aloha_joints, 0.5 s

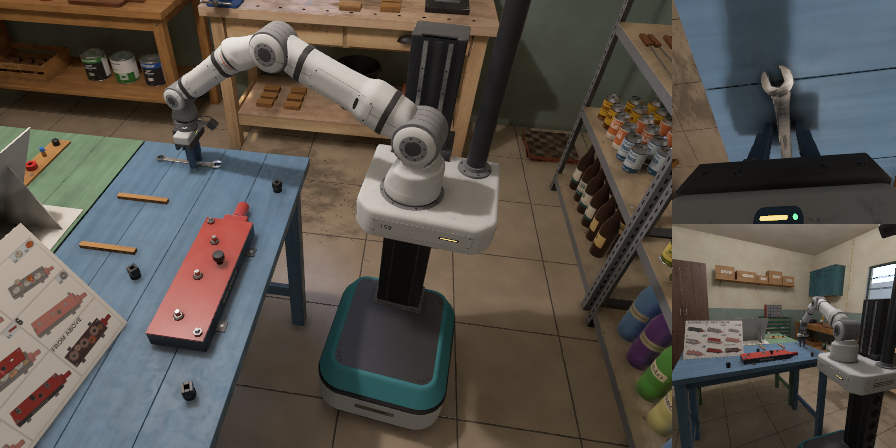R joints 97 63 64 0 54 -13, -24 -683 14, 1 1 -100, 100 10 1, 32. Torso joints 551. Base. Camera 1042 67 898, -70 -19 -68, -27 96 1
[1.694, 1.097, 1.121, 0.004, 0.935, -0.222, 0.29, 0.551, 0.000, 0.000, 0.000]

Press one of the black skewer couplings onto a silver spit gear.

[1.689, 0.942, 1.312, -0.001, 0.932, -0.153, 0.40, 0.551, 0.000, 0.000, 0.000]
